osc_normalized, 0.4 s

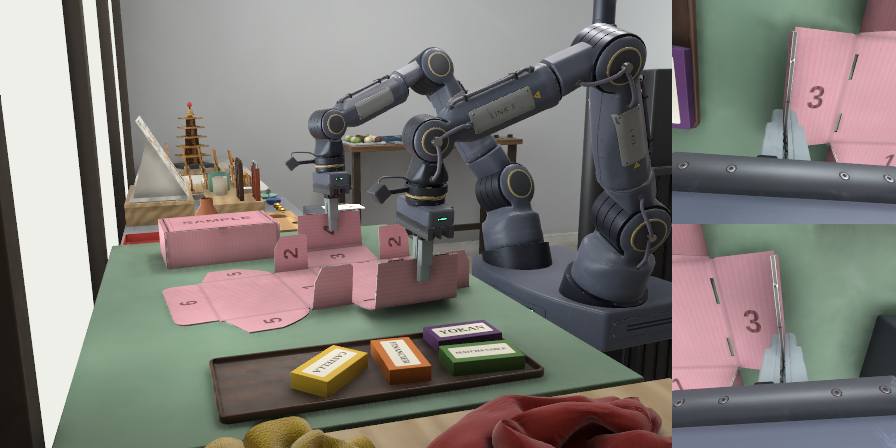R 507 -210 70, 0 8 -100, 1 -100 -8, 2. L 502 206 71, 0 -7 -100, 1 -100 7, 2. Base. Camera 985 1124 377, -33 -92 -21, -94 35 -2

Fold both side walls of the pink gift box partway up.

[-0.006, 0.229, 0.313, -0.166, -0.003, -0.006, 1.00, 0.001, -0.223, 0.315, 0.168, 0.006, 0.002, 0.98, 0.000, 0.000, 0.000]
